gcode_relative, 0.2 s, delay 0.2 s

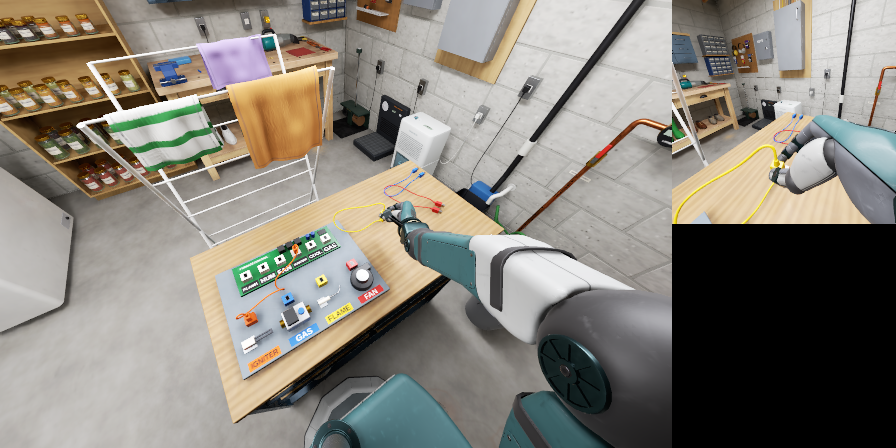R 358 550 142, -16 71 -68, 96 27 6, 1, tips 16 36 124, 16 59 125, 7 45 63. Base. Head 58 52. Camera -20 237 684, 33 52 -79, 85 -53 0

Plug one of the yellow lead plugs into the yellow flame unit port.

G91 G1 X48.8 Y-14.5 Z-0.1 A1.8 B1.6 C-5.8 S0.0
